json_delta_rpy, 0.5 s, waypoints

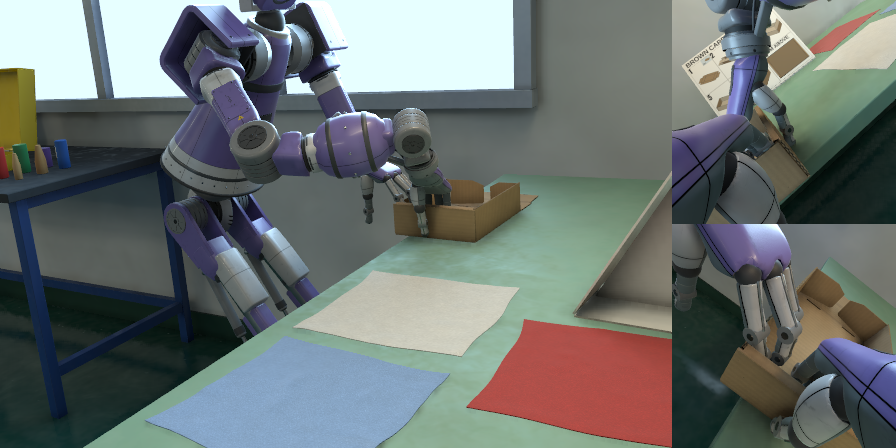R 539 -165 817, 0 -13 -99, 0 99 -13, 6, tips 15 42 123, 21 62 123, 4 64 124, -13 61 121. L 439 -129 831, 23 -6 -97, -95 22 -24, 96, tips 15 12 123, 19 -108 123, 4 -106 125, -13 -107 121. Base. Camera 1123 -1445 1228, -51 82 -27, 86 51 -8

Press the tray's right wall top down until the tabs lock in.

{"right": {"position": {"x": -1.6, "y": -1.8, "z": -11.0}, "rotation": {"roll": -0.7, "pitch": 0.4, "yaw": 0.1}, "grip": 0.00, "thumb": {"thumb_x": 0.8, "thumb_y": 10.4, "thumb_z": -4.0}, "index": {"index_x": -0.1, "index_y": -2.5, "index_z": 0.1}, "middle": {"middle_x": 0.0, "middle_y": 0.7, "middle_z": 0.3}, "ring": {"ring_x": 0.1, "ring_y": 0.0, "ring_z": 0.0}}, "left": {"position": {"x": -0.9, "y": -1.2, "z": -15.2}, "rotation": {"roll": 0.3, "pitch": 0.6, "yaw": -0.2}, "thumb": {"thumb_x": 0.4, "thumb_y": 0.8, "thumb_z": -0.3}, "index": {"index_x": 4.5, "index_y": -1.7, "index_z": -1.3}, "middle": {"middle_x": 0.0, "middle_y": 0.1, "middle_z": 0.0}, "ring": {"ring_x": -0.2, "ring_y": -0.6, "ring_z": -0.6}}, "base": {"forward": -0.1, "left": -0.1, "turn_left": 0.0}}
